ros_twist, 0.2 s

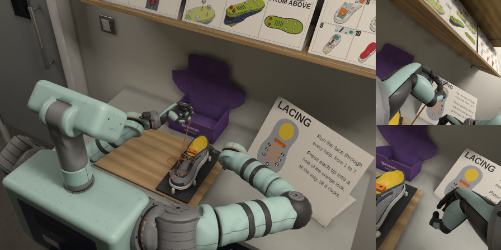R 526 -155 142, 4 34 -94, 98 -22 -3, 3, tips 15 28 90, 15 51 91, 5 37 62. L 496 -25 340, 17 -98 -11, -97 -14 -21, 0, tips 15 -32 90, 16 -44 92, 6 -37 52. Base. Camera -366 -492 1150, 66 37 -65, 49 -87 0

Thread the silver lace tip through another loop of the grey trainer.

right_twist: {linear: {x: 0.001, y: -0.002, z: -0.001}, angular: {x: 0.00, y: 0.00, z: 0.00}}
right_gripper: {position: 0.003}
right_thumb: {thumb_x: 0.000, thumb_y: 0.000, thumb_z: 0.000}
right_index: {index_x: 0.000, index_y: 0.000, index_z: 0.000}
right_middle: {middle_x: 0.000, middle_y: 0.000, middle_z: 0.000}
left_twist: {linear: {x: 0.009, y: -0.029, z: 0.085}, angular: {x: 0.00, y: 0.00, z: 0.00}}
left_gripper: {position: 0.000}
left_thumb: {thumb_x: -0.004, thumb_y: 0.020, thumb_z: 0.012}
left_index: {index_x: -0.008, index_y: -0.017, index_z: 0.012}
left_middle: {middle_x: 0.000, middle_y: 0.000, middle_z: 0.000}
cmd_vel: {linear: {x: 0.000, y: 0.000}, angular: {z: 0.00}}
